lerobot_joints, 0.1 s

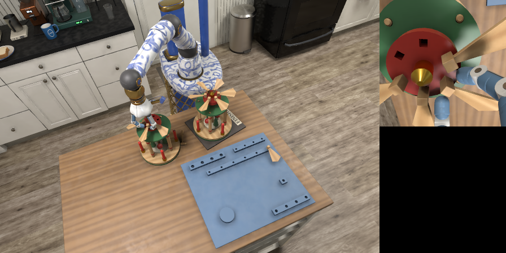R joints 32 35 -15 65 9 81 -11, 475 -350 237, 0 1 -100, 82 -57 -1, 93, tips 0 -115 124, 23 12 147, -20 11 146. Torso joints 571. Base. Camera 1165 -352 1033, -59 16 -79, 36 93 -8
{"j1.pos": 32.1, "j2.pos": 35.1, "j3.pos": -14.5, "j4.pos": 65.4, "j5.pos": 8.9, "j6.pos": 81.1, "j7.pos": -11.1, "grip.pos": 66, "thumb_x.pos": 0.0, "thumb_y.pos": -115.2, "thumb_z.pos": 124.4, "index_x.pos": 22.6, "index_y.pos": 12.3, "index_z.pos": 146.8, "middle_x.pos": -20.1, "middle_y.pos": 10.6, "middle_z.pos": 146.2, "t1.pos": 571.2, "forward.pos": 0.0, "left.pos": 0.0, "turn_left.pos": 0.0}

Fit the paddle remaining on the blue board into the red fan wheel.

{"j1.pos": 32.1, "j2.pos": 35.1, "j3.pos": -14.5, "j4.pos": 65.4, "j5.pos": 8.9, "j6.pos": 81.1, "j7.pos": -11.1, "grip.pos": 68, "thumb_x.pos": 0.0, "thumb_y.pos": -114.9, "thumb_z.pos": 125.3, "index_x.pos": 23.7, "index_y.pos": 13.3, "index_z.pos": 146.7, "middle_x.pos": -23.0, "middle_y.pos": 13.0, "middle_z.pos": 147.3, "t1.pos": 571.2, "forward.pos": 0.1, "left.pos": -0.1, "turn_left.pos": 0.0}
